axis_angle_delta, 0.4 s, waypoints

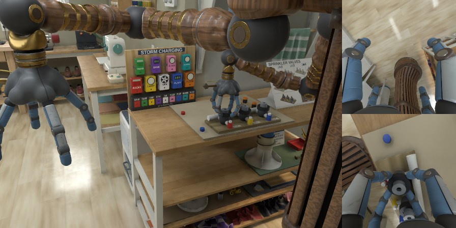R 518 -267 95, -1 0 -100, 17 -99 0, 63, tips 0 -40 179, 40 1 179, -2 43 179, -42 -1 179. L 376 625 326, -1 0 -100, 100 -1 -1, 195, tips 0 110 179, 110 0 179, 0 -110 179, -110 0 179. Camera -231 768 639, 68 -60 -41, -66 -75 0

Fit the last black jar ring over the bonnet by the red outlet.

right position: 0.0 0.0 -0.1; rotation: 0.01 -0.01 1.00 34.8; gripper: 7.6; thumb: 0.0 -0.6 0.0; index: 0.6 0.0 0.0; middle: 0.1 0.6 0.0; ring: -0.6 0.1 0.0
left position: 0.0 0.0 0.0
